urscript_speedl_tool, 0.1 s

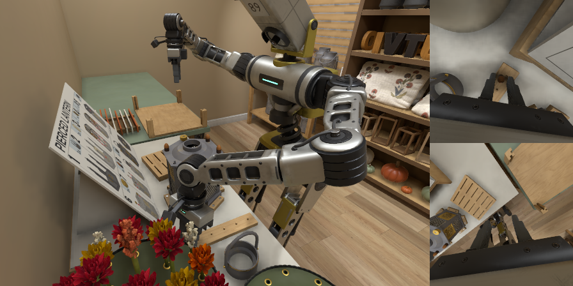R -157 232 987, 0 100 0, -1 0 100, 45. L -67 511 405, -10 99 -11, -73 0 68, 25. Base. Camera 546, 0 48 88, 100 0 0

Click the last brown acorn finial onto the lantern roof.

speedl(in_tool([0.000, 0.000, 0.000, 0.00, 0.00, 0.00]), a=5) # right
rq_move(150) # right
speedl(in_tool([0.000, 0.003, 0.012, 0.00, 0.00, 0.00]), a=5) # left
rq_move(255) # left
set_base([0.000, 0.000, 0.00])
